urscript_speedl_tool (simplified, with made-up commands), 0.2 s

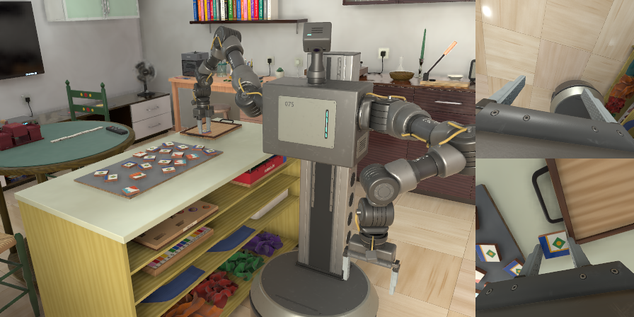R -186 574 2000, 0 100 -1, 61 1 79, 49. L 328 689 902, 0 100 0, -84 0 54, 110. Base. Camera 1375, -1 34 94, 100 3 0

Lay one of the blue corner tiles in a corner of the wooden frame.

right: speedl(in_tool([0.029, 0.181, 0.022, 0.01, 0.03, -0.28]), a=5)
right: rq_move(165)
left: speedl(in_tool([0.000, 0.000, 0.000, 0.00, 0.00, 0.00]), a=5)
left: rq_move(0)
set_base([0.000, 0.000, 0.00])
